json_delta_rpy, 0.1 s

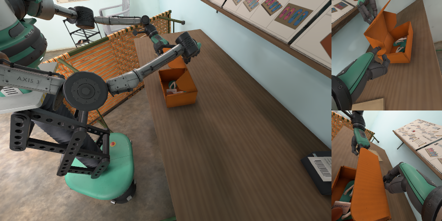R 649 17 1000, 17 30 -94, 44 83 34, 0, tips 15 40 124, 24 50 126, 6 50 125, -10 40 66, -21 39 60. L 575 236 901, 8 -15 -98, -51 84 -17, 0, tips 38 -83 86, 27 -144 97, 5 -41 64, -10 -38 58, -21 -37 55. Base. Camera 410 -581 1369, 13 65 -75, 97 -25 -4

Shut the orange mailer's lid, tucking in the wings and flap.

{"right": {"position": {"x": -2.0, "y": 0.7, "z": -0.3}, "thumb": {"thumb_x": 2.1, "thumb_y": 13.8, "thumb_z": -10.1}, "index": {"index_x": -2.1, "index_y": -7.2, "index_z": -4.1}, "middle": {"middle_x": 0.0, "middle_y": -7.0, "middle_z": -5.0}, "ring": {"ring_x": 0.0, "ring_y": -1.0, "ring_z": -1.0}, "little": {"little_x": 1.0, "little_y": 0.0, "little_z": -1.0}}, "left": {"position": {"x": -2.8, "y": -2.2, "z": -0.9}}}
